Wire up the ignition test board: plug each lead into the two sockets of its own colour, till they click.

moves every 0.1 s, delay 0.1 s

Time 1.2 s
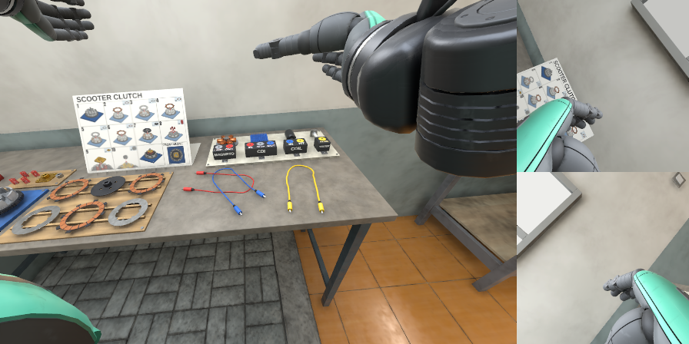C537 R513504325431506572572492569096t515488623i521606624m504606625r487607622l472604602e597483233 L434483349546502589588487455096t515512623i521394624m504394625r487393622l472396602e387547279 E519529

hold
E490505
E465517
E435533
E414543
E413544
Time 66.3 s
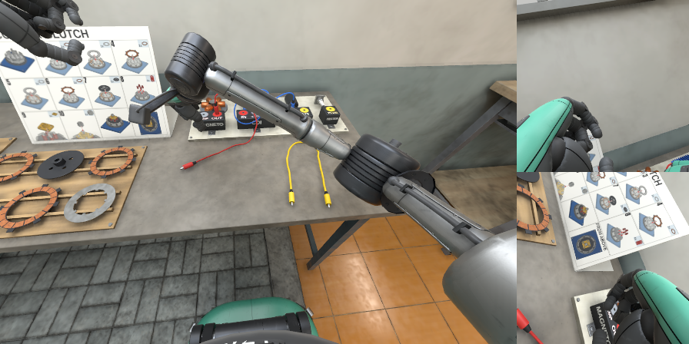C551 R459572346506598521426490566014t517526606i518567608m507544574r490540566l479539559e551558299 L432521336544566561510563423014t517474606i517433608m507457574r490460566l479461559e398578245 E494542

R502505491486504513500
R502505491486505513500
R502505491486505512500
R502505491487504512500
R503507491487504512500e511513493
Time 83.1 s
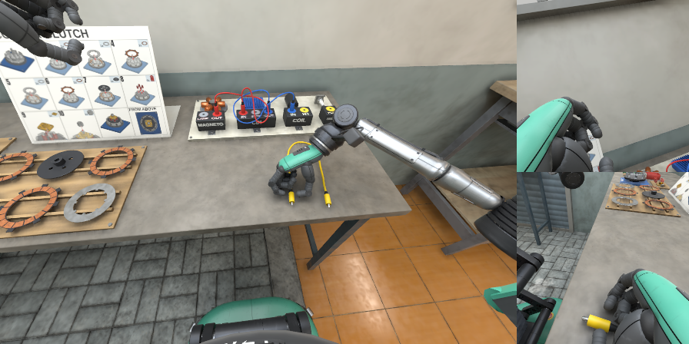C551 R522599310497585447400500505014t517527606i517568607m506543575r490540566l479539560e606563276 L432521336544566561510563423014t517474606i517433608m507457574r490460566l479461559e398578245 E494542

R500503500
hold
R500501499
hold
hold
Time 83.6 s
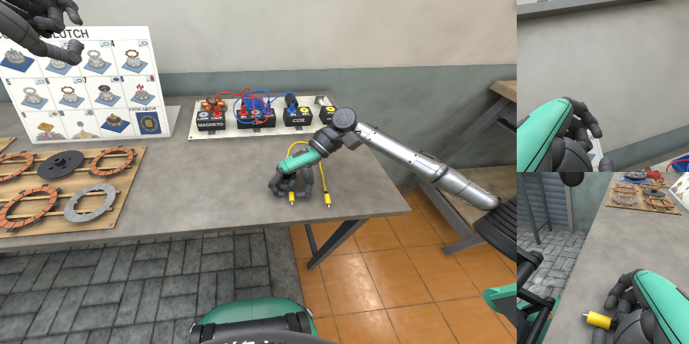C551 R522601310497585447400500505014t518527606i517568607m506543575r490540566l479539560e605563276 L432521336544566561510563423014t517474606i517433608m507457574r490460566l479461559e398578245 E494542

R501501500t499502500i500498500
R502501500t500504500i501495500
hold
Rt500504500i501495500
Ri500496500
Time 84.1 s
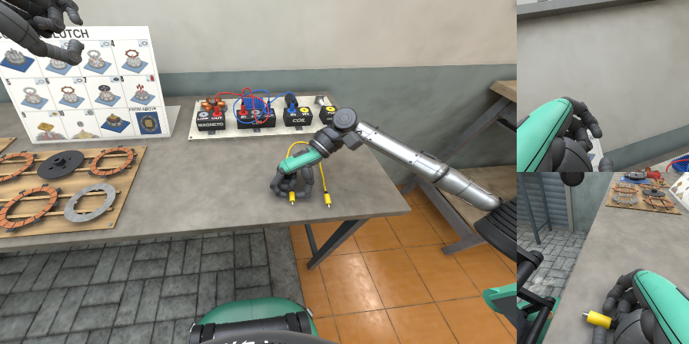C551 R523601310497585447400500505009t518530606i518563607m506543575r490540566l479539560e606563276 L432521336544566561510563423014t517474606i517433608m507457574r490460566l479461559e398578245 E494542

Ri500496500
Rt499498500i500496500
Rt499497500i500496500
Ri500496500
Ri500496501
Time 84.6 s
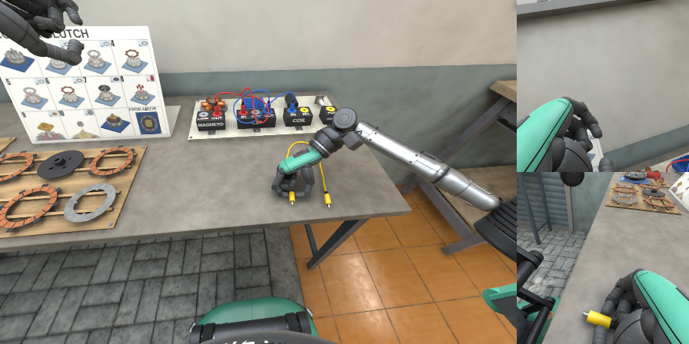C551 R523601310497585447400500505006t518530606i518558607m506543575r490540566l479539560e606563276 L432521336544566561511563423014t517474606i517433608m507457574r490460566l479461559e398578245 E494542

Ri501496501
Ri500499500
Rt500506498i501495497m500500498r500500499l500500499
Rt501513495i502489493m500500497r500500497l500500497
Rt502518493i503485490m500500497l501500497
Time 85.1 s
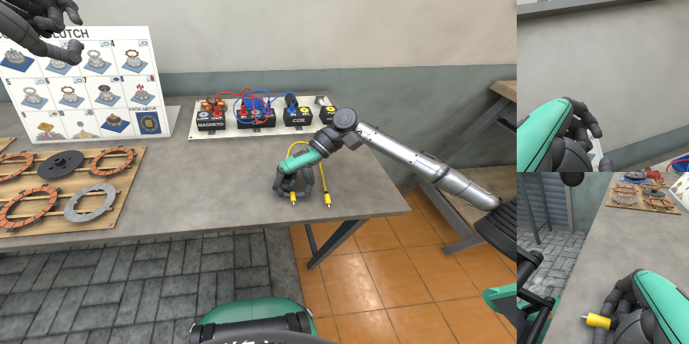C551 R523601310497585447400500505003t518530606i519554607m506543574r490540566l479539559e606563276 L432521336544566561510563423014t517474606i517433608m507457574r490460566l479461559e398578245 E494542

Rt501517492i503484490m500500497r500500497
Rm500500497r500500497l501501498
R500499500m500500497l501501498
R500496500i503483489m500500497r500500497l500500498
R500491501m500500497r500500497l500500498
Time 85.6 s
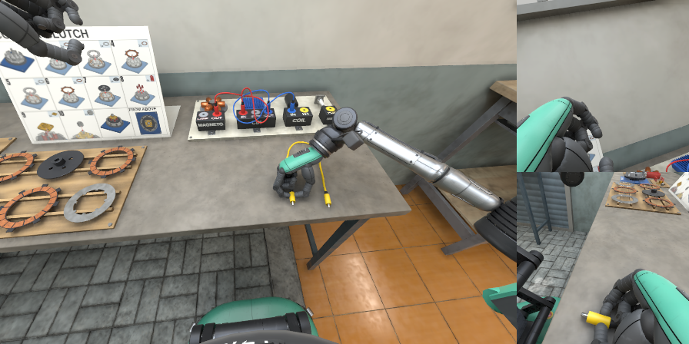C551 R523600310497585447400500505001t518533607i519555609m507544569r490540561l479540555e606563276 L432521336544566561510563423014t517474606i517433608m507457574r490460566l479461559e398578245 E494542

R500485504501500499500t501512493i502486491m500500497l500500498
R502480509504502497500t501507495i502490494m500500497r500501497l500501498e502488505
R504477514507505495500t501506496i501491495m500500497l500501498
R506474518511507492500r500501498
R507472521513508491500m500501498r500501498l500501499
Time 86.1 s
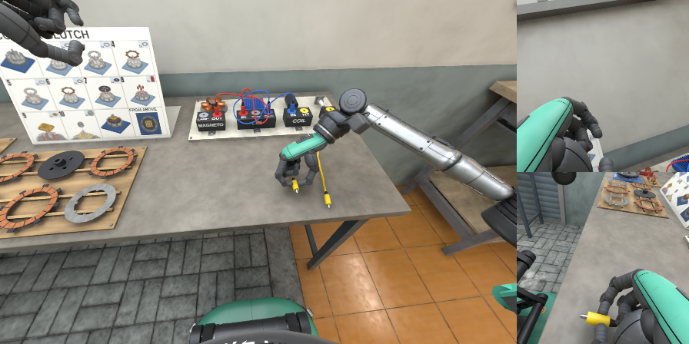C551 R524592315500589454401505510001t518533607i520555609m507544564r490541557l478541552e606559278 L432522336544566561510563423014t517474606i517433608m507457574r490460566l479461559e398578245 E494542

R507471523514508490500
R507471523514509490500
R507473523514509490500r499502499
R507475524514509490500
R507481525514508490500
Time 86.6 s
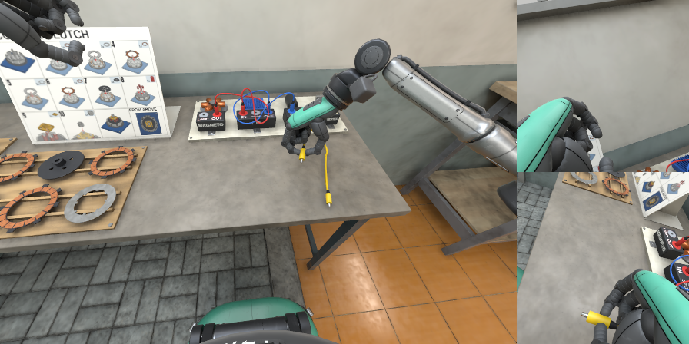C551 R528577329511597478406518529002t518533607i518555609m507545563r490543556l478542551e607551282 L432522336544566561511563423014t517474606i517433608m507457574r490460566l479461559e398578245 E494542

R508487526514508490500
R508493528514509490500
R508496529515509490500t500507496i502490494
R508498529515509490500t500509495i502488493
R509499528514508490500t501511494i503487492
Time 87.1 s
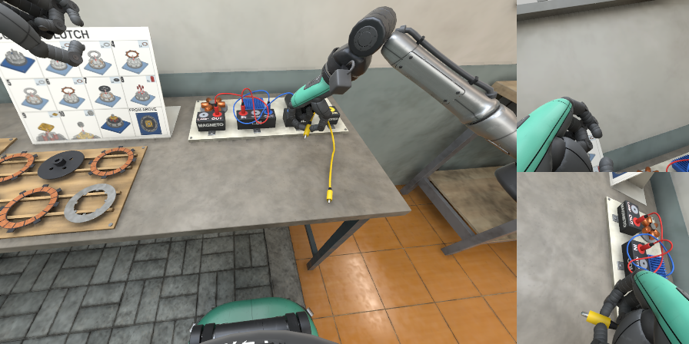C551 R533572346529596503418524551001t518533607i519555609m507545563r490543556l478542551e604545286 L432522336544566561510563423014t517474606i517433608m507457574r490460566l479461559e398578245 E494542

R509498529514508490500t501512492i502485490
R508499529515509490500t502514491i501484489
R508499530515509490500t502516490i503483488e493495507
R508499529514508490500
R509499530514508490500
